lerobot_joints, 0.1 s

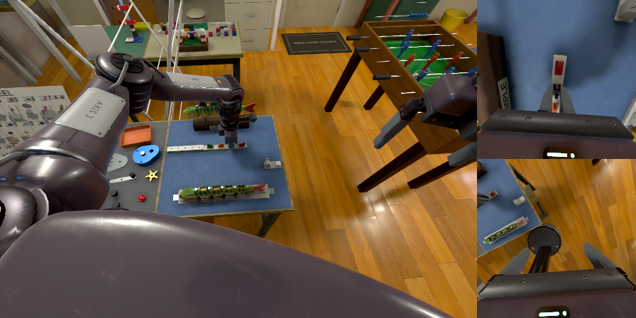R joints -17 138 44 121 -75 47 154, 387 -219 1229, 0 0 -100, 0 -100 0, 110. L joints 83 23 -118 63 -60 7 -115, 564 195 833, -1 0 -100, -93 -38 1, 13. Torso joints 803. Base. Head 18 59. Camera 121 20 1499, 49 16 -86, 30 -95 0
{"right_j1.pos": -16.7, "right_j2.pos": 138.5, "right_j3.pos": 44.0, "right_j4.pos": 121.2, "right_j5.pos": -75.3, "right_j6.pos": 47.2, "right_j7.pos": 154.1, "right_grip.pos": 100, "left_j1.pos": 82.7, "left_j2.pos": 23.4, "left_j3.pos": -117.8, "left_j4.pos": 63.0, "left_j5.pos": -59.5, "left_j6.pos": 7.4, "left_j7.pos": -114.5, "left_grip.pos": 12, "t1.pos": 803.4, "forward.pos": 0.0, "left.pos": 0.0, "turn_left.pos": 0.0, "pan.pos": 17.6, "tilt.pos": 58.9}

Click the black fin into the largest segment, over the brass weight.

{"right_j1.pos": -16.7, "right_j2.pos": 138.5, "right_j3.pos": 44.0, "right_j4.pos": 121.2, "right_j5.pos": -75.3, "right_j6.pos": 47.2, "right_j7.pos": 154.1, "right_grip.pos": 100, "left_j1.pos": 82.8, "left_j2.pos": 23.4, "left_j3.pos": -117.8, "left_j4.pos": 62.9, "left_j5.pos": -59.5, "left_j6.pos": 7.4, "left_j7.pos": -114.5, "left_grip.pos": 0, "t1.pos": 803.4, "forward.pos": 0.0, "left.pos": 0.0, "turn_left.pos": 0.0, "pan.pos": 17.6, "tilt.pos": 58.9}
